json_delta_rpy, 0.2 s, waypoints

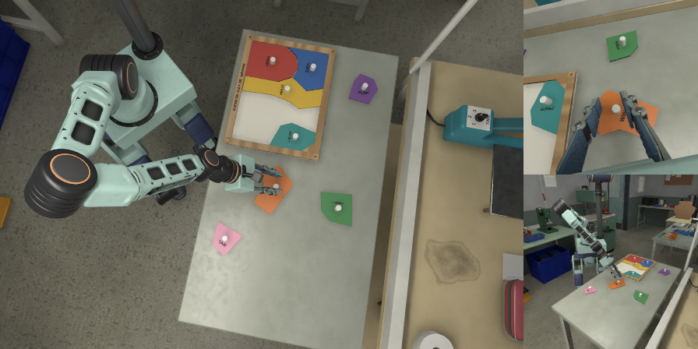R 445 186 72, 44 51 -74, 77 -64 1, 39. Camera 570 21 1164, -15 13 -98, 63 78 1

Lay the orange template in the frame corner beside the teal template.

{"arm": {"position": {"x": -0.1, "y": -3.9, "z": -3.1}, "rotation": {"roll": 0.0, "pitch": 0.0, "yaw": 1.7}}}
